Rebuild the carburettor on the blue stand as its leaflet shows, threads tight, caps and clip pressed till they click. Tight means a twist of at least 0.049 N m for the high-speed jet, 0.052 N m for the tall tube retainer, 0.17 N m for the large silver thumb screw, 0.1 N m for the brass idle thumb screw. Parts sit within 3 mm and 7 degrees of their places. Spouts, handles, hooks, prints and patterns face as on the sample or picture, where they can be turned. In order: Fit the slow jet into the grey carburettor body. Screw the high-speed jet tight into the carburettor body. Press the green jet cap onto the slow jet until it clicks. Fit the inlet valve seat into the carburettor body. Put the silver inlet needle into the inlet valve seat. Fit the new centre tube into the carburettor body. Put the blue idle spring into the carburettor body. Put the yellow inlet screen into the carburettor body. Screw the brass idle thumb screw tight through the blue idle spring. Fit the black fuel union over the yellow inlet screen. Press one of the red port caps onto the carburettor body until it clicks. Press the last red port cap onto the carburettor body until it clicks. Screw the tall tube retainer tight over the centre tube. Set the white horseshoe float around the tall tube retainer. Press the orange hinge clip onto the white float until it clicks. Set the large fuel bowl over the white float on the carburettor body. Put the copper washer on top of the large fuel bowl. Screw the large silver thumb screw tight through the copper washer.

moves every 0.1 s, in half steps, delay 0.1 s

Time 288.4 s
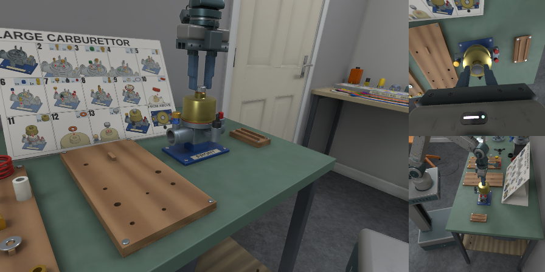C521 R498524385500600500573500568031e535435312

R500500500500382500500
R500500500500382500500
R500500500500382500500
R500500500500382500500
R500500500500384500500
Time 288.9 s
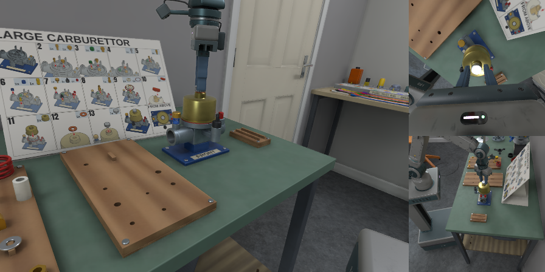C521 R498524385501600499477501597031e540434315

R500498500500384500500
R500500500500382500500
R500500500500382500500
R502500500500382500500
R500500500500390500500e511500508
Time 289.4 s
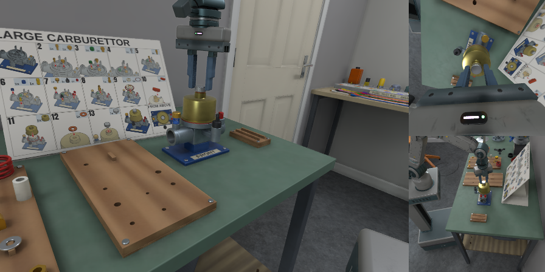C521 R498524385501600500402501520031e546434319

R500500500500428500500
hold
hold
hold
R500500500500546500488
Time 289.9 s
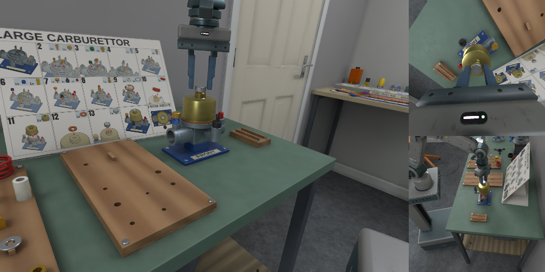C521 R498524385500600500401500488031e547434319

R500500500500592500500
R498500498500616500500
R498500500500618500500
R498500500500618500494
R498500500500618500500
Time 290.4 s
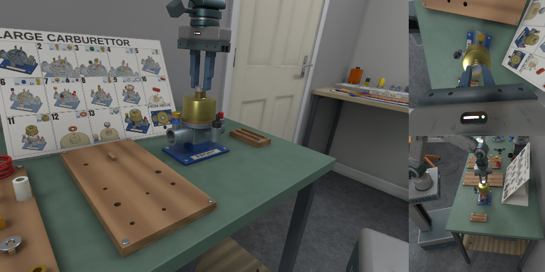C521 R499524385501600499424501565024e544434317

R498500500500618500500
R498500500500618500500
R498500500502618500500
R498500500502618500500
R498500502500618500500
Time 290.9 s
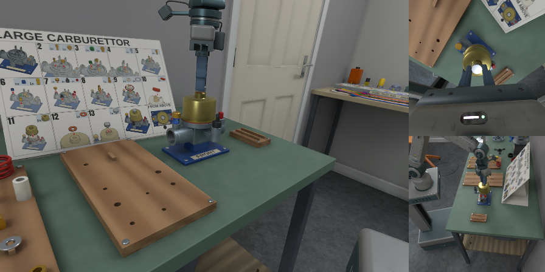C521 R499524385501600499528501596024e538434314

R498500502502618500500
R498500502502618500500
R498500502502618500500
R500500502502616500500
R500500502502618500500
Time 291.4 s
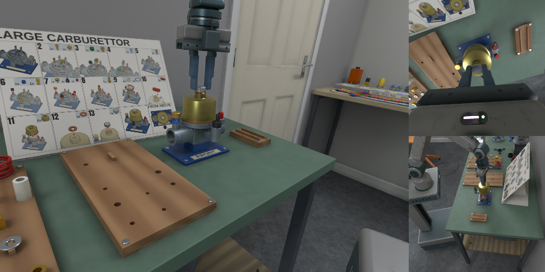C521 R499524385500600499597500525024e533435311

R500500500502618500500
R500500500502618500500
R500500500502618500500e469508484
R500500500500618500500
R500500500500618500500
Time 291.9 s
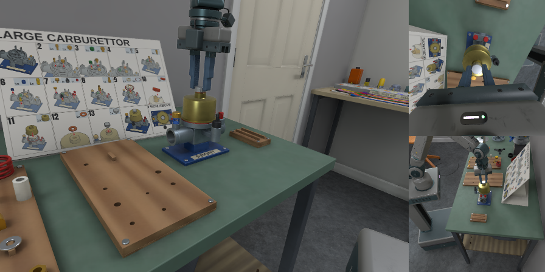C521 R498525385500600499570499429024e527437307

R500500500500618500500
R500500500500618500500
R500498500500616500500
R500498498500616500500
R500498498500610498500
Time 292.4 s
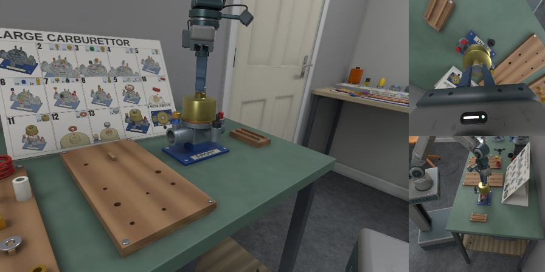C521 R498525385500600499485499401024e521439305

R500498498500572498500
R500498498500522500510
R500498498500458500507
R500498498500410500500
R502500500500386500500
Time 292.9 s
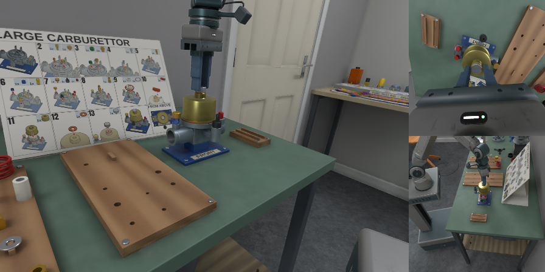C521 R498524385500600499463499407031e518440304

R502502502500382500500
R500500502500382500500
R500500500500384500500
R500500500500384500500
R502500500500382500500
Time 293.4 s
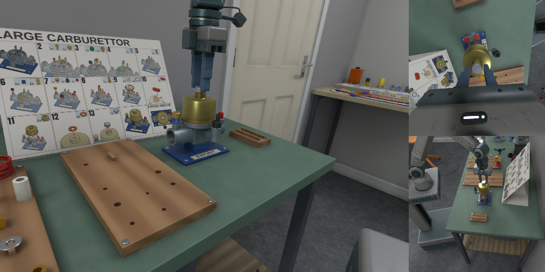C521 R498525385500600500561500421031e526437307

R500500500500382500500
R500500500500382500500
R500500500500382498500
R500500502500382498500
R500498502498382500500
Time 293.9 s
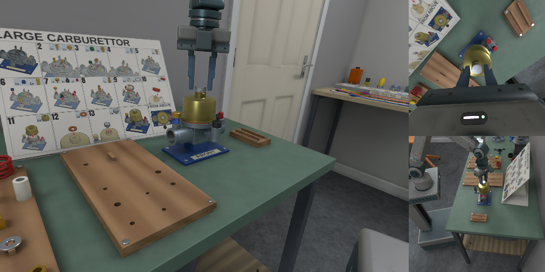C521 R498525385501600500599499513031e532435310

R500500500498384500500
R500500500500384500500e513498508
R500500500500382500500
R498500500500382500500
R500500500500382500500
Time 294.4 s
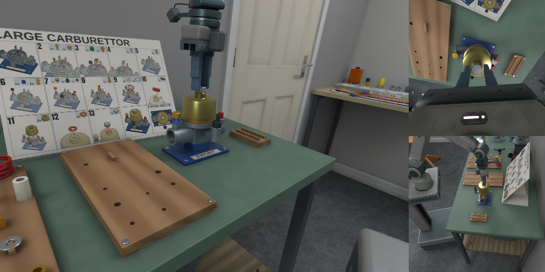C521 R498524385500600499539501592031e537435313

R500500500500382500500
R500500500500382500500
R500500500500382500500
R500500500500384500500
R500500498500384500500
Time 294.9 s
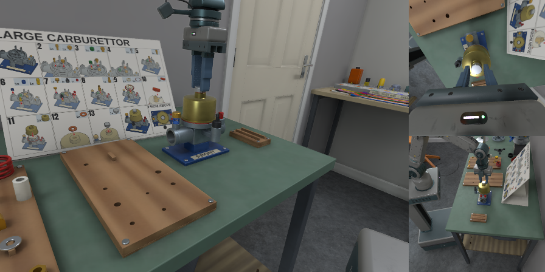C521 R498525385500600499440501580031e542434316

R500500498500382500500
R500500500500382500500
R500500500500390500500
R500500500500428500500
hold
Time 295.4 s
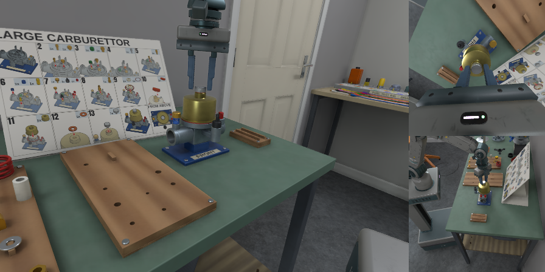C521 R498524385500600500400500494031e547434319

hold
hold
R500500500500546500488
R500500500500592500500
R500500500500616500500
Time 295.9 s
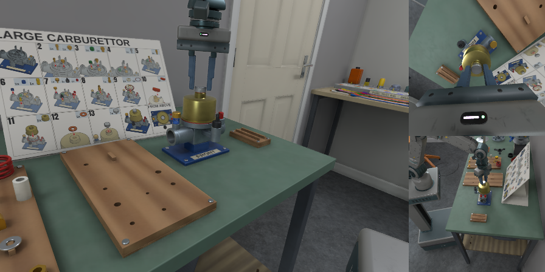C521 R499525385500600500400500508025e547434319

R498500500500618500500
R498500500500618500500
R498500500500618500494
R498500500500618500500
R498500500500618500500
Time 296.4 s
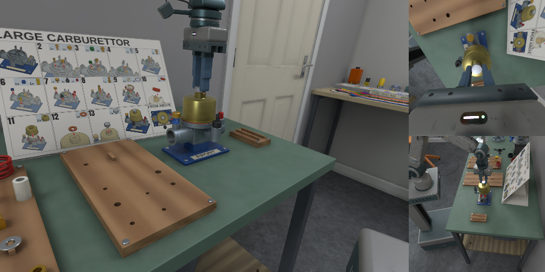C521 R499525385501600499457501590024e542434316

R498500500500618500500
R498500502500618500500
R498500502500618500500
R500500502500612500500
R500500502502588500500
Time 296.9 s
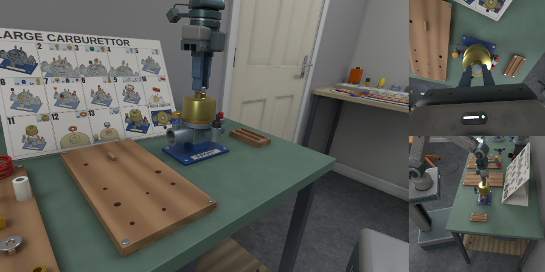C521 R499525385501600499563501578024e536435313

R500500500500474500500
hold
hold
hold
hold
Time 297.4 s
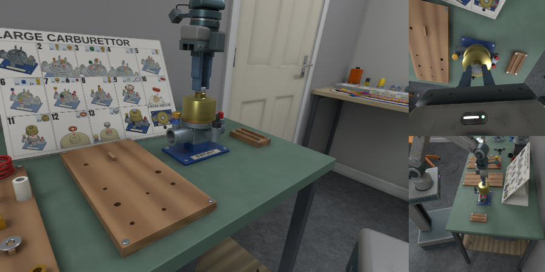C521 R499525385501600499554501584024e537435313

R500500500500524500500
R500500500500548500500
R500500500500562500500
R500500500500560500500
R500500500500540500500
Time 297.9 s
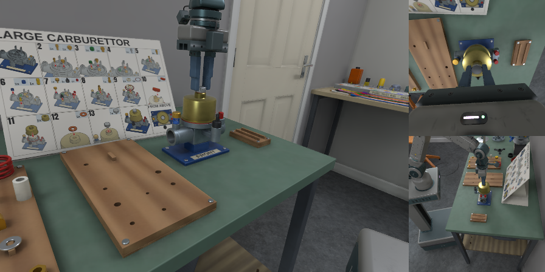C521 R499525385500600499580500560024e535435312

hold
hold
hold
R500500500500502500510
R500500500500502500507
hold
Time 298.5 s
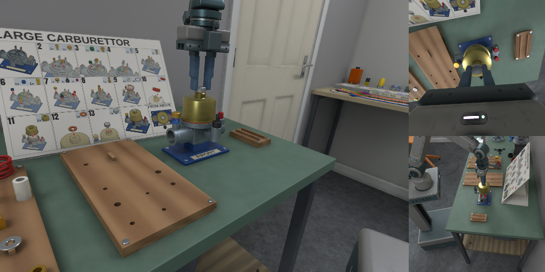C521 R499525385500600499584500554033e535435312

hold
R500496500
R500486500
R503470495
R508452487
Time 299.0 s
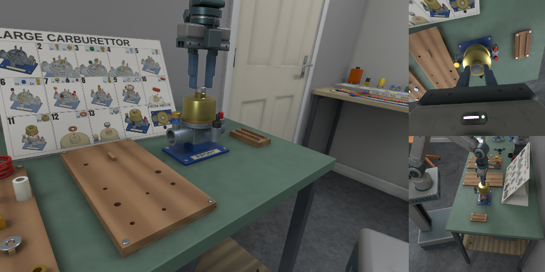C521 R499523385500600499584500554031e535435312

R513442478500500500539
R516442473
R516450473
R515460476500500500500
R511472480
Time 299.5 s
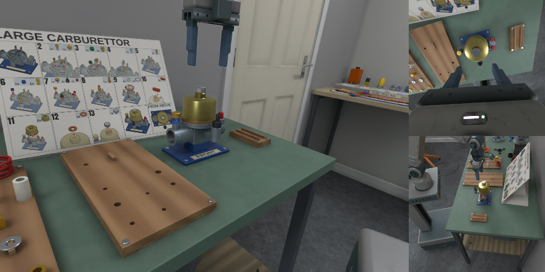C521 R502509379500600499584500554070e542429304

R508482487
R505490493
R503494495
R501498496
hold
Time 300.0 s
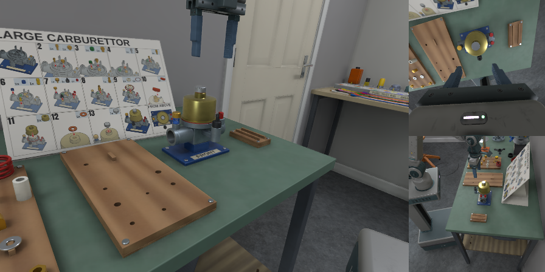C521 R504506377500600499584500554070e544428302

hold
hold
hold
hold
hold
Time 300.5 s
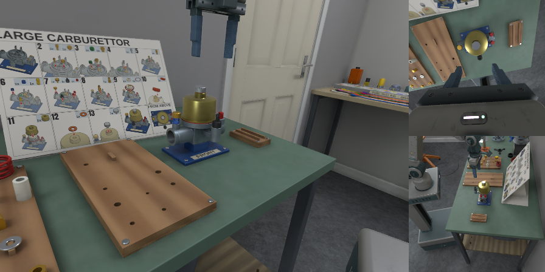C521 R504506377500600499584500554070e544428302

hold
hold
hold
hold
hold
